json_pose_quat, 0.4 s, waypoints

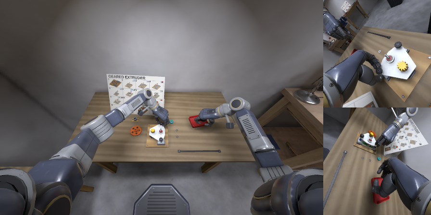R 481 -253 127, 0 0 -100, 34 94 0, 10, tips 17 29 107, 18 65 108, 6 43 74, -10 40 66, -21 39 60. L 525 0 72, 0 1 -100, 42 91 0, 23, tips 14 -27 124, 23 -64 125, 6 -65 125, -10 -42 56, -22 -42 51. Base. Head 0 50. Camera 112 -2 734, 64 0 -77, 0 -100 0
{"right": {"position": [0.481, -0.253, 0.127], "rotation": [0.001, -0.171, -0.985, 0.000], "gripper": 0.010, "thumb": [0.017, 0.029, 0.107], "index": [0.018, 0.065, 0.108], "middle": [0.006, 0.043, 0.074], "ring": [-0.010, 0.040, 0.066], "little": [-0.021, 0.039, 0.060]}, "left": {"position": [0.525, 0.000, 0.072], "rotation": [0.000, -0.216, -0.976, -0.003], "gripper": 0.023, "thumb": [0.014, -0.027, 0.124], "index": [0.023, -0.064, 0.125], "middle": [0.006, -0.065, 0.125], "ring": [-0.010, -0.042, 0.056], "little": [-0.022, -0.042, 0.051]}, "base": [0.000, 0.000, 0.000], "head": [0.000, 0.873]}

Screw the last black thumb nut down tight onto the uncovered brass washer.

{"right": {"position": [0.480, -0.252, 0.127], "rotation": [0.001, -0.165, -0.986, -0.002], "index": [0.018, 0.066, 0.108], "middle": [0.006, 0.044, 0.073], "ring": [-0.010, 0.040, 0.065]}, "left": {"position": [0.525, 0.001, 0.076], "rotation": [0.002, 0.166, -0.986, -0.004], "gripper": 0.030, "thumb": [0.015, -0.024, 0.124], "index": [0.024, -0.069, 0.125], "middle": [0.006, -0.069, 0.125], "ring": [-0.010, -0.040, 0.058], "little": [-0.022, -0.041, 0.052]}}
